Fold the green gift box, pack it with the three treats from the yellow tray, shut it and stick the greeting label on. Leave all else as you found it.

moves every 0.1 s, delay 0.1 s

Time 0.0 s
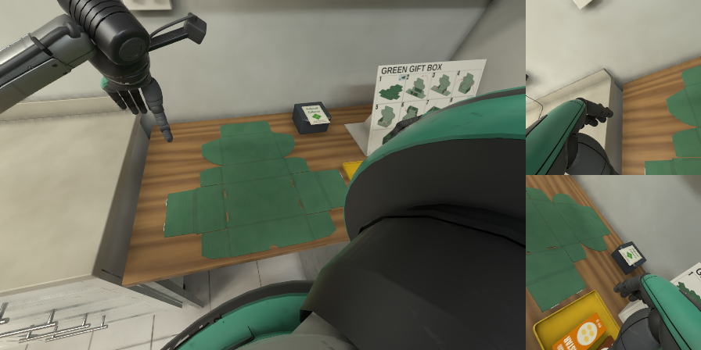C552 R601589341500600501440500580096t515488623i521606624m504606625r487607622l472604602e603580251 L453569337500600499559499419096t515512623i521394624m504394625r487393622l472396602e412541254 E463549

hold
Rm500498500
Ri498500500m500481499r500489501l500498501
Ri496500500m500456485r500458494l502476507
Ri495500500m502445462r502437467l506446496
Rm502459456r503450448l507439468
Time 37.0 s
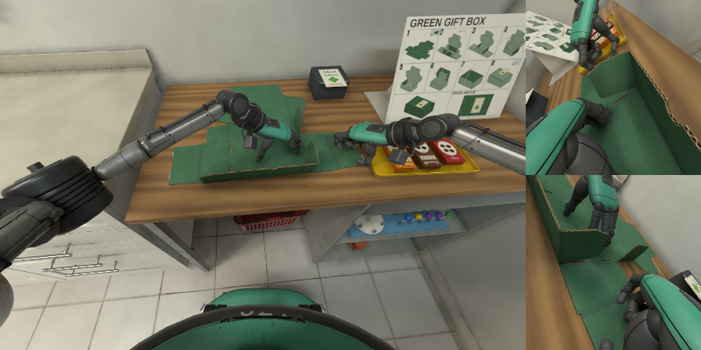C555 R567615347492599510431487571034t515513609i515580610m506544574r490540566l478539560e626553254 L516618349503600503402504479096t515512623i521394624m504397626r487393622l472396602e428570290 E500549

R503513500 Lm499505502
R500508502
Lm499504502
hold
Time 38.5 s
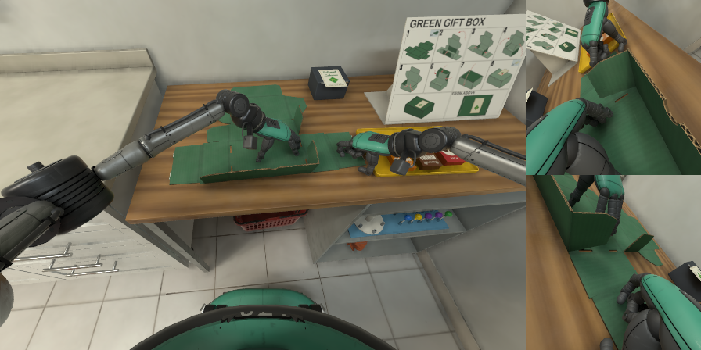C555 R570620345493599509432488572032t516514608i515580610m506544574r490540566l478539560e626553253 L516618350503600502402503478096t514511623i521394624m504395625r487393622l472396602e428570290 E500549

R498506508t498499502 Lm500499501
R498505510t498499502 Lt503491502
R498505510
R499505509t498499502 Lt503491502m499498502
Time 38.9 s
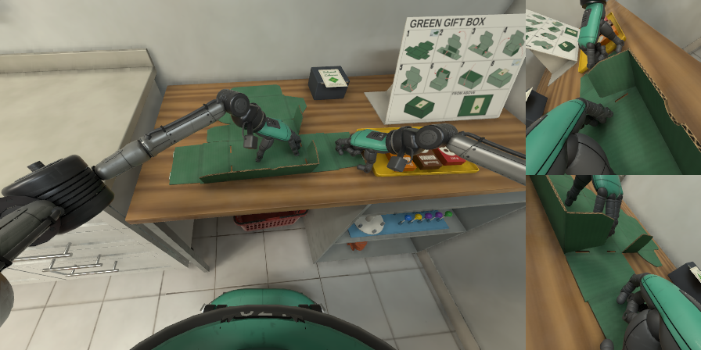C555 R569620347493599509432488572033t515513609i515580610m506544574r490540566l478539560e625554255 L516618350502600502402503478096t515511623i521394624m504395625r487393622l472396602e428570290 E500549

R499505507
R499506506t497501502 Lt503493502m499498502
Lt503494501m499497501
R500507505t496503501 Lt503495501
Rt496504500 Lt503496500
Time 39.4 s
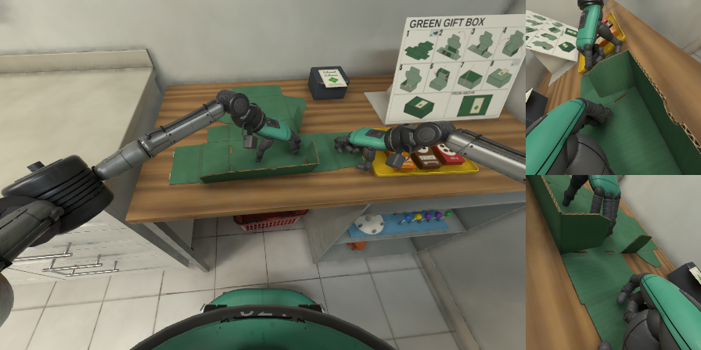C555 R568619349493599509432489572036t516510611i515580610m506544574r490540566l478539560e625555256 L516618350503600503402503479096t515511623i521394624m504395626r487393622l472396602e428570291 E500549

Lt503497501m499496501
Rt496505499
R500505505 Lt503496501
R500503504500500500500t496505499
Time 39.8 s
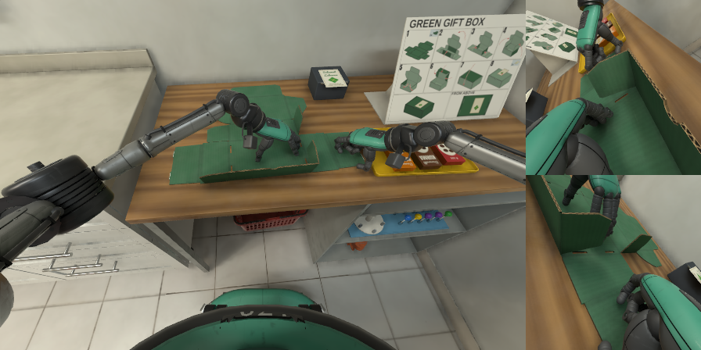C555 R568620348493599509432489572035t516511610i515580610m506544574r490540566l478539560e625555256 L516618350503600503402503479096t515512622i521394624m504395626r487393622l472396602e428570290 E500549

R499500504t496505499 Lm500495500
R499498504501499499500 Lt503496501m500495500
R499495505501499498500
R498493505501500497500t498505499 Lm499495501
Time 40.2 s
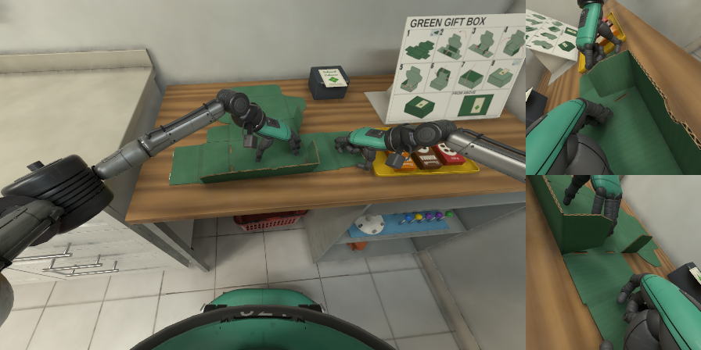C555 R568619348495599509432490572034t515512610i515580610m506544574r490540566l478539560e625554255 L516618349502600502402503478096t516511623i521394624m504394625r487393622l472396602e428570290 E500549

R497490505501500496500
R496487504501499495500t499505498
R495484504501499493500
R493482504501500492500t500505498 Lm500494500
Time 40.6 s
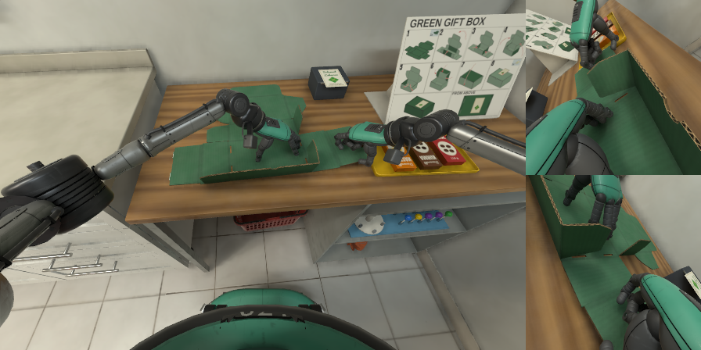C555 R568614348502599510431494572034t515513610i515580610m506544574r490540566l478539560e625553256 L516618350502600502402503478096t516511623i521394624m504394626r487393622l472396602e428570290 E500549

R491480504501500491500t500505498
R490480503501500490500t500501499
R488480502501500489500t500497501
R486480501501499488500 Lm499494500
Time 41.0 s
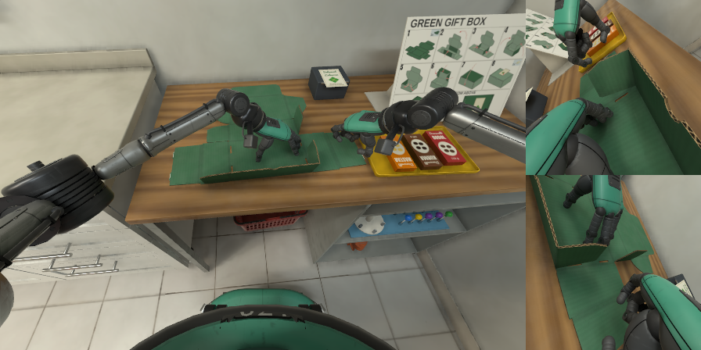C555 R564605348515598512431502572030t515517608i515580610m506544574r490540566l478539560e624552258 L516618349502600502402503478096t516511623i521394624m504394625r487393622l472396602e428570290 E500549

R482481501501499488500
R480482502501500488500 Lt501496501
R478484502501500488500
R476486502501500487500
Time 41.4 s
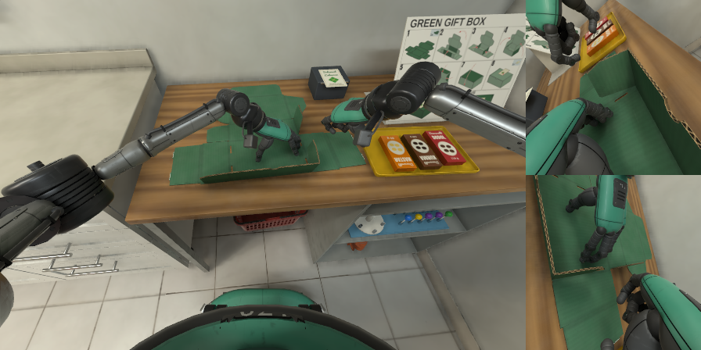C555 R557596348532594514432512572032t515514609i515580610m506544574r490540566l478539560e620553266 L516618350502600502402503478096t516511623i521394624m504394625r487393622l472396602e428570290 E500549

R475488501501500487500
R474490501502500487500
R473493501502500487500 Lm499493500
R472495501501500488500
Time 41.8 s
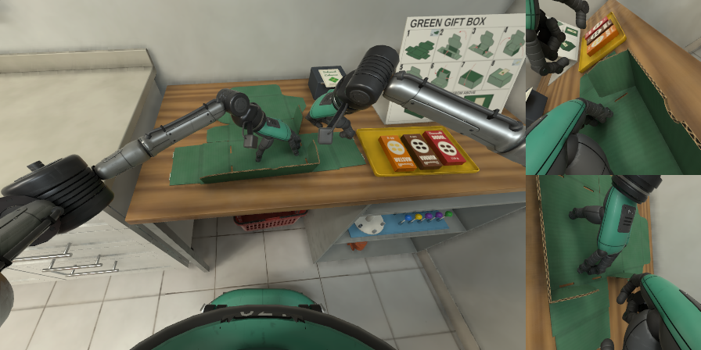C555 R547591347549585517435523573032t515514609i515580610m506544574r490540566l478539560e611554277 L516618349502600502402503478096t516511623i521394624m504394625r487393622l472396602e428570290 E500549

R476498501501500490500
R481500502501499492500
R484502502500499493500
R485502502500500493500
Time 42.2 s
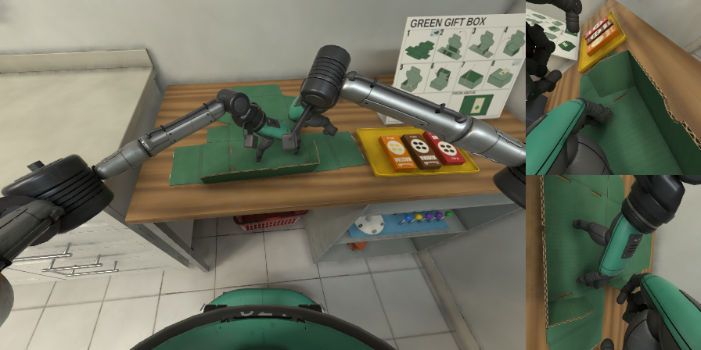C555 R537589347561577518439531573032t515514609i515580610m506544574r490540566l478539560e600555287 L516618349502600502402503478096t516511623i521394624m504394625r487393622l472396602e428570290 E500549

R490502502
R496502503500500498500
R501502503
Lt501496501
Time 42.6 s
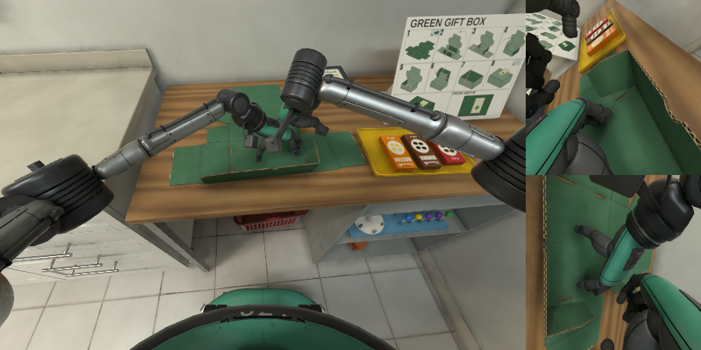C555 R534589347565573518441534573032t515514609i515580610m506544574r490540566l478539560e594555291 L516618349502600502402503478096t516511623i521394624m504394625r487393622l472396602e429570290 E500549

hold
R501502502 Lm499492500
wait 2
Lm499492499
hold
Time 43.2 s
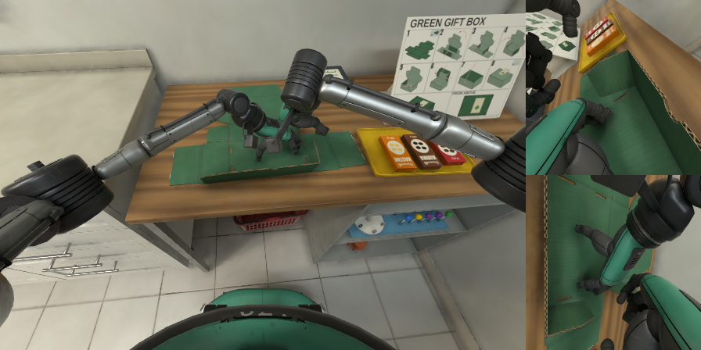C555 R534589347565574518441534573032t515514609i515580610m506544574r490540566l478539560e594555291 L516618349502600502402503478096t515511623i521394624m504393625r487393622l472396602e428570290 E500549

hold
Lt501496500m500497500
hold
R504501503500500502500 Lt501496501m500498501
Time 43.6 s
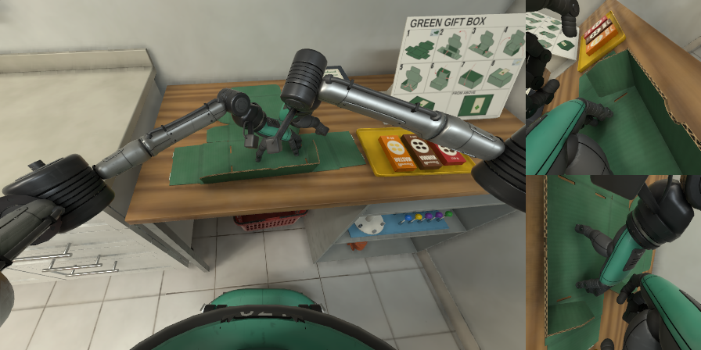C555 R534589347565574518441534573032t515514609i515580610m506544574r490540566l478539560e594555291 L516618349501600502402502478096t515512622i521394624m504390624r487393622l472396602e429570290 E500549

R515501503499500509500 Lm500500501
R527501502497500516500 Lm500500502
R534500501497500520500 Lm500500502
R534502501497500521500 Lm500501502
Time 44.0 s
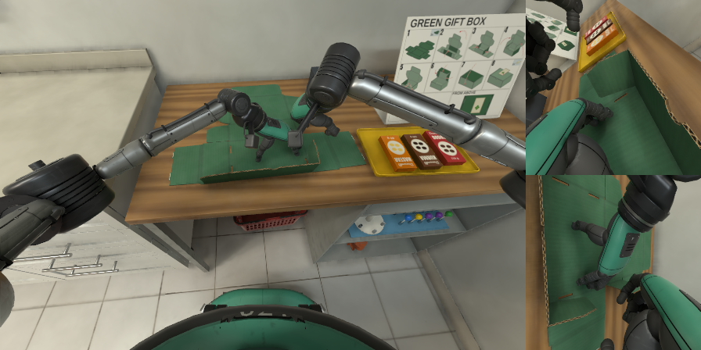C555 R540589346553583517436526573032t515514609i515580610m506544574r490540566l478539560e602556285 L516618349502600502402502478096t515513622i521394624m504391624r487393622l472396602e429570290 E500549

R533508502497500520500
R533517502497500520500 Lm500502502
R533528502497500520500
R533537502497500520500e523492463 Lm500503502
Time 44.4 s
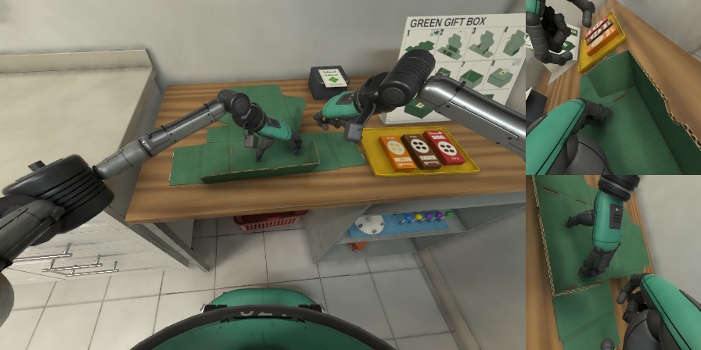C555 R553594346526595514431509572032t515514609i515580610m506544574r490540566l478539560e618555269 L516618349502600502402502478096t515512622i521394624m504391625r487393622l472396602e429570290 E500549

R533543502497500520500
R532545502497500519500 Lm501504502
R527542502498500516500
R520535502499500512500 Lm501505502
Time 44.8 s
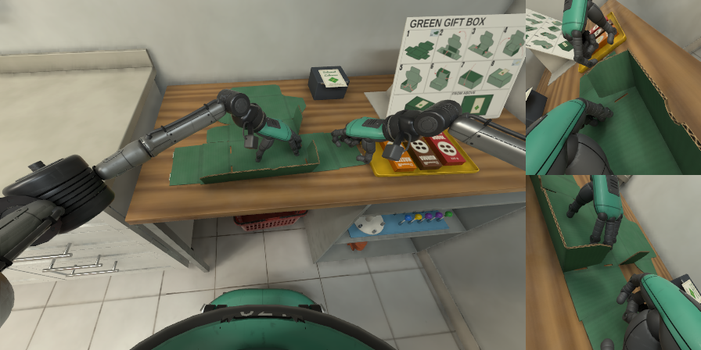C555 R565612346499600510430492571032t515514609i515580610m506544574r490540566l478539560e625553255 L516619349502600502402503478096t515512622i521394624m504391625r487393622l472396602e428570290 E500549

R511525502499500507500 Lt500495501
R503517502 Lm500506502
R500509502
hold
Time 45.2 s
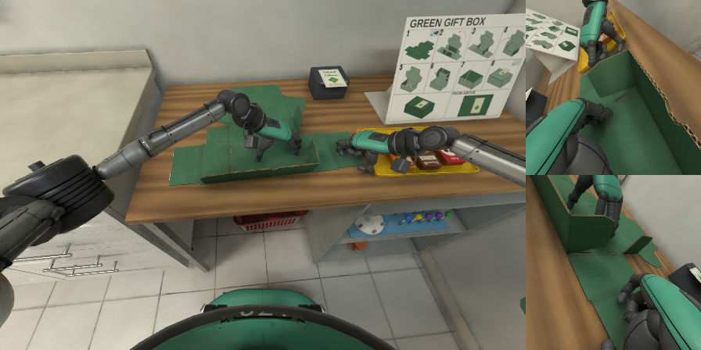C555 R569620346490599509431487571032t515514609i515580610m506544574r490540566l478539560e625555253 L516619349502600502402503478096t515513622i521394624m504391625r487393622l472396602e428570290 E500549

Rt501499501 Lm501507502
Rt501498501
Lm501508502
Rt501498502 Lt501495500
Rt500498502 Lm501509502
hold
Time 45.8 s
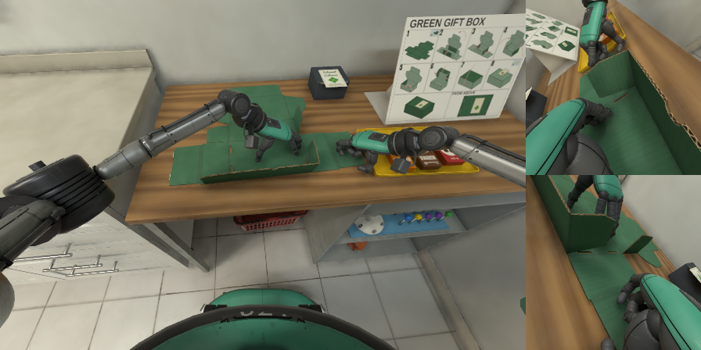C555 R569620346491599509431487571032t515514609i515580610m506544574r490540566l478539560e625555253 L516619349502600502402502478096t515513622i521394624m504391625r487393622l472396602e429570290 E500549

Rt500497502 Lm501510502
R500505501
Lm502511503
Lm502512503
hold
Lm502513503
Rt501497502 Lt500495501
Lm501514503
hold
R499506503t501496502 Lm501515503
R499506506
